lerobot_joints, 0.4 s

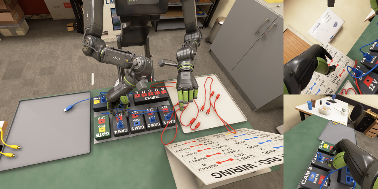R joints 46 12 -45 79 -5 -114 126, 583 -198 113, 37 -3 -93, -4 -100 1, 13, tips 15 27 125, 15 67 125, 6 43 74, -10 40 65, -22 39 59. L joints 29 15 -36 96 -4 -40 19, 627 55 166, 66 -5 -75, -67 41 -61, 12, tips 15 -27 124, 15 -66 125, 6 -43 74, -10 -41 66, -21 -39 59. Torso joints 432. Base. Camera 847 -177 625, -54 15 -82, 20 98 5
{"right_j1.pos": 46.4, "right_j2.pos": 11.8, "right_j3.pos": -45.4, "right_j4.pos": 78.8, "right_j5.pos": -5.2, "right_j6.pos": -113.8, "right_j7.pos": 125.8, "right_grip.pos": 13, "right_thumb_x.pos": 14.9, "right_thumb_y.pos": 27.0, "right_thumb_z.pos": 124.5, "right_index_x.pos": 15.2, "right_index_y.pos": 66.5, "right_index_z.pos": 125.4, "right_middle_x.pos": 6.2, "right_middle_y.pos": 43.3, "right_middle_z.pos": 74.0, "right_ring_x.pos": -10.3, "right_ring_y.pos": 40.5, "right_ring_z.pos": 65.1, "right_little_x.pos": -21.9, "right_little_y.pos": 39.2, "right_little_z.pos": 58.9, "left_j1.pos": 29.4, "left_j2.pos": 14.8, "left_j3.pos": -35.9, "left_j4.pos": 95.6, "left_j5.pos": -4.4, "left_j6.pos": -39.9, "left_j7.pos": 18.5, "left_grip.pos": 13, "left_thumb_x.pos": 15.0, "left_thumb_y.pos": -27.3, "left_thumb_z.pos": 124.5, "left_index_x.pos": 15.2, "left_index_y.pos": -66.1, "left_index_z.pos": 125.2, "left_middle_x.pos": 6.4, "left_middle_y.pos": -43.4, "left_middle_z.pos": 74.3, "left_ring_x.pos": -9.9, "left_ring_y.pos": -40.6, "left_ring_z.pos": 65.6, "left_little_x.pos": -21.5, "left_little_y.pos": -39.5, "left_little_z.pos": 59.2, "t1.pos": 432.1, "forward.pos": 0.0, "left.pos": 0.0, "turn_left.pos": 0.0}

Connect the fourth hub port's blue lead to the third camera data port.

{"right_j1.pos": 40.2, "right_j2.pos": 3.3, "right_j3.pos": -29.8, "right_j4.pos": 83.3, "right_j5.pos": -24.2, "right_j6.pos": -114.8, "right_j7.pos": 110.6, "right_grip.pos": 13, "right_thumb_x.pos": 15.1, "right_thumb_y.pos": 27.2, "right_thumb_z.pos": 124.6, "right_index_x.pos": 15.1, "right_index_y.pos": 66.3, "right_index_z.pos": 125.3, "right_middle_x.pos": 6.0, "right_middle_y.pos": 43.4, "right_middle_z.pos": 74.0, "right_ring_x.pos": -10.3, "right_ring_y.pos": 40.5, "right_ring_z.pos": 65.6, "right_little_x.pos": -20.9, "right_little_y.pos": 39.2, "right_little_z.pos": 59.7, "left_j1.pos": 29.4, "left_j2.pos": 14.8, "left_j3.pos": -35.9, "left_j4.pos": 95.6, "left_j5.pos": -4.4, "left_j6.pos": -39.9, "left_j7.pos": 18.5, "left_grip.pos": 13, "left_thumb_x.pos": 15.1, "left_thumb_y.pos": -27.3, "left_thumb_z.pos": 124.5, "left_index_x.pos": 15.5, "left_index_y.pos": -66.2, "left_index_z.pos": 125.2, "left_middle_x.pos": 6.4, "left_middle_y.pos": -43.2, "left_middle_z.pos": 74.7, "left_ring_x.pos": -9.9, "left_ring_y.pos": -40.6, "left_ring_z.pos": 65.1, "left_little_x.pos": -20.9, "left_little_y.pos": -38.9, "left_little_z.pos": 58.3, "t1.pos": 431.9, "forward.pos": -0.1, "left.pos": 0.0, "turn_left.pos": 0.0}
